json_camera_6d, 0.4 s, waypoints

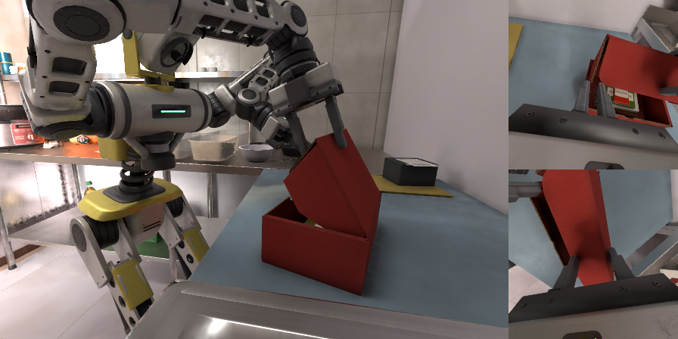R 116 -39 426, 32 95 4, 80 -24 -55, 53. L 137 -35 564, 74 61 -28, -48 18 -86, 14. Base. Camera 249, 1 -97 -24
{"right": {"position": [0.116, -0.039, 0.426], "rotation": [0.512, -0.204, 0.835, 0.799, -0.244, -0.549], "gripper": 0.053}, "left": {"position": [0.137, -0.035, 0.564], "rotation": [0.479, -0.769, -0.424, -0.476, 0.178, -0.861], "gripper": 0.014}, "base": [0.000, 0.000, 0.000]}

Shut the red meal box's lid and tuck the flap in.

{"right": {"position": [0.101, -0.019, 0.441], "rotation": [0.517, -0.195, 0.833, 0.716, -0.434, -0.546], "gripper": 0.053}, "left": {"position": [0.191, -0.067, 0.603], "rotation": [0.495, -0.680, -0.540, -0.516, 0.270, -0.813], "gripper": 0.021}, "base": [0.000, 0.000, 0.000]}
